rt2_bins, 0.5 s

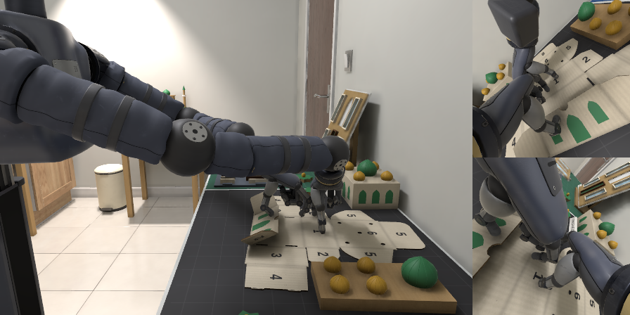R 659 26 17, 4 0 -100, 20 98 1, 80, tips 13 0 124, 24 94 125, 6 94 125, -10 40 66, -22 39 59. L 575 23 34, 5 -2 -100, -98 20 -5, 39, tips 15 -10 113, 15 -84 116, 6 -44 75, -10 -40 66, -21 -39 60. Base. Camera 414 -756 378, 5 97 -24, 100 -6 -2

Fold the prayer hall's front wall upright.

0 128 128 128 128 128 128 31 129 127 128 128 128 128 128 129 128 128 128 128 128 128 128 128 127 121 128 128 128 152 128 128 128 128 128 128 128 128 128 128 128 128 128 128 128 128 128 128
